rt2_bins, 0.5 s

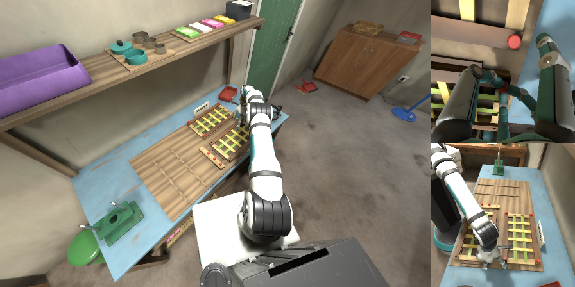R 751 -245 49, 0 0 -100, -28 -96 0, 11, tips 0 -13 132, 89 -29 145, 8 11 132, -8 11 132, -89 -29 145. Base. Camera 13 166 881, 56 -16 -81, -27 -96 0

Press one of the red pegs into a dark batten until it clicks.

0 127 128 127 128 128 128 255 128 128 128 128 128 128 128 128 129 128 128 128 128 128 128 128 128 128
